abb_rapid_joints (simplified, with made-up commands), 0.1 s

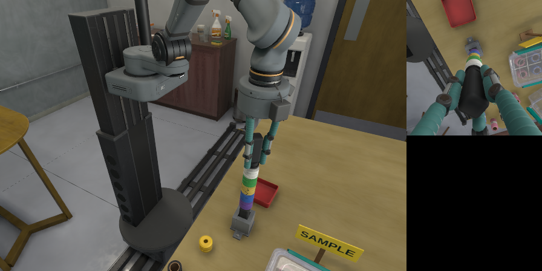R joints 11 18 34 89 -18 67 24, 569 -220 275, 0 0 -100, 94 33 0, 33. Torso joints 870. Camera 675 -680 654, -39 73 -57, 88 47 0
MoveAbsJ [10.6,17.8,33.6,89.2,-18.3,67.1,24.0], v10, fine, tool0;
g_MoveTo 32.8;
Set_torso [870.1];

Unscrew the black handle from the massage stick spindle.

MoveAbsJ [14.1,12.6,33.0,90.2,-18.2,66.0,-1.0], v300, fine, tool0;
g_MoveTo 27.8;
